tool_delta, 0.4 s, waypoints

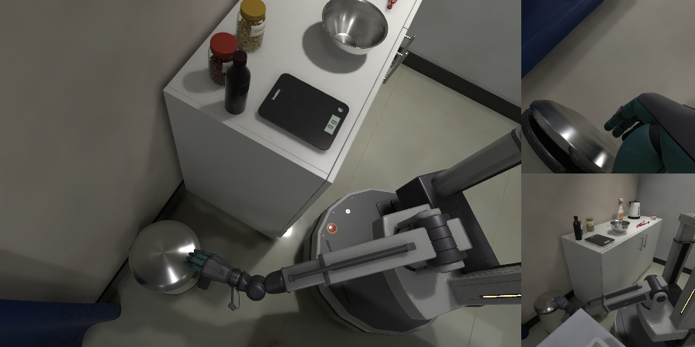R -72 1207 137, -70 66 29, -60 -76 25, 60, tips 15 10 122, 21 85 123, 4 85 123, -12 86 119, -27 86 105. Camera 1596, 12 92 38, 99 -13 0

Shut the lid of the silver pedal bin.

R500492505499500500499t499500501i500500500m500500500r500500500l500500500
